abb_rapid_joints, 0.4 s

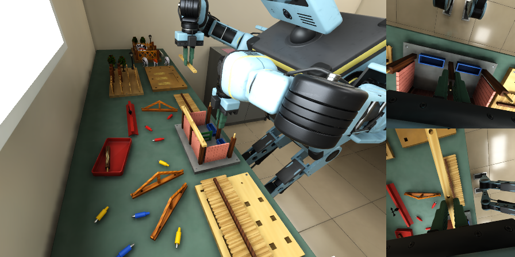R joints 139 64 -80 121 110 -107 -29, 405 -297 1016, 0 0 -100, -100 0 0, 13. L joints 135 15 -98 117 -80 81 -79, 370 6 889, -1 0 -100, -1 100 0, 11. Torso joints 338. Base. Camera 664 473 1281, -29 -73 -62, -94 32 7
T_ROB_R: MoveAbsJ [138.6,63.9,-80.4,121.3,110.1,-106.9,-29.1], vmax, fine, tool0;
T_ROB_R: g_MoveTo 13.1;
T_ROB_L: MoveAbsJ [135.1,15.2,-97.5,117.2,-80.0,80.5,-79.4], vmax, fine, tool0;
T_ROB_L: g_MoveTo 11.3;
Set_torso [338.4];
Set_base [0.0,0.0,0.0];

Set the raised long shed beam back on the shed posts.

T_ROB_R: g_MoveTo 9.3;
T_ROB_L: MoveAbsJ [135.1,15.1,-97.5,117.0,-79.8,80.7,-79.5], vmax, fine, tool0;
T_ROB_L: g_MoveTo 30.3;
Set_base [-0.1,0.2,0.0];
